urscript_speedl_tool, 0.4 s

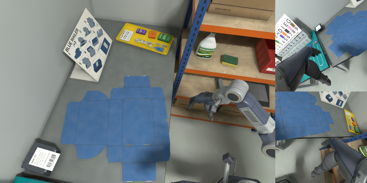R 312 823 389, 11 96 -25, -67 25 70, 96, tips 15 -12 123, 21 106 124, 4 106 125, -13 107 122, -28 104 102. L 168 726 46, 0 100 0, 99 0 -15, 96, tips 15 12 123, 21 -106 124, 4 -106 125, -13 -107 122, -28 -104 102. Base. Camera 1760, 1 85 52, 100 -1 0

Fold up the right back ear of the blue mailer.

speedl(in_tool([0.247, 0.044, 0.035, -0.17, -0.09, 0.38]), a=5) # right
rq_move(0) # right
set_thumb([0.000, 0.000, 0.000]) # right
set_index([0.000, 0.000, 0.000]) # right
set_middle([0.000, 0.000, 0.000]) # right
set_ring([0.000, 0.000, 0.000]) # right
set_little([0.000, 0.000, 0.000]) # right
speedl(in_tool([0.000, 0.000, 0.000, 0.00, 0.00, 0.00]), a=5) # left
rq_move(0) # left
set_thumb([0.000, 0.000, 0.000]) # left
set_index([0.000, 0.000, 0.000]) # left
set_middle([0.000, 0.000, 0.000]) # left
set_ring([0.000, 0.000, 0.000]) # left
set_little([0.000, 0.000, 0.000]) # left
set_base([0.000, 0.000, 0.000])
